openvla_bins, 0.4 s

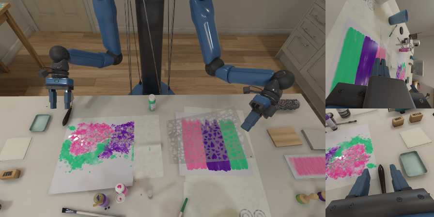R -452 -10 732, -3 100 8, -100 -3 -3, 50. L 323 71 642, -59 81 6, -64 -42 -64, 2. Camera 687, 4 -59 -81

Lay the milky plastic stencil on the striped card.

128 128 128 128 128 128 135 147 150 161 129 128 127 10
